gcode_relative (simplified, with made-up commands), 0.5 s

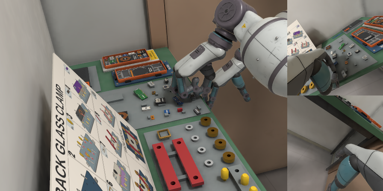R 351 -147 677, -9 -2 -100, 100 3 -9, 119, tips 21 -14 152, 30 130 154, 6 130 154. L 502 86 865, 0 1 -100, -96 -27 0, 0, tips 24 -43 134, 27 -71 136, 8 -54 84. Base. Camera 585 902 1407, 6 -84 -54, -99 1 -11

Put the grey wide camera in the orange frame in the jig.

T2 G91 G1 X70.9 Y-55.6 Z47.7 A2.7 B0.8 C0.6 S0.0
